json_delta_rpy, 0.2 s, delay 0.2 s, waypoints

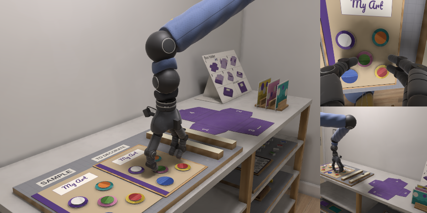R 560 -609 53, 0 -14 -99, -63 -77 11, 79, tips 0 -54 174, 15 48 176, -15 48 175. Base. Camera 543 316 495, 4 -96 -28, -100 -4 0

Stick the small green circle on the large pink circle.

{"arm": {"position": {"x": -4.8, "y": 14.5, "z": 51.5}, "rotation": {"roll": -9.2, "pitch": -14.2, "yaw": 2.0}, "grip": 1.00, "thumb": {"thumb_x": 0.0, "thumb_y": -36.9, "thumb_z": 3.0}, "index": {"index_x": 0.0, "index_y": 39.6, "index_z": 3.7}, "middle": {"middle_x": 0.0, "middle_y": 39.6, "middle_z": 3.7}}, "base": {"forward": 0.1, "left": 0.1, "turn_left": 0.0}}
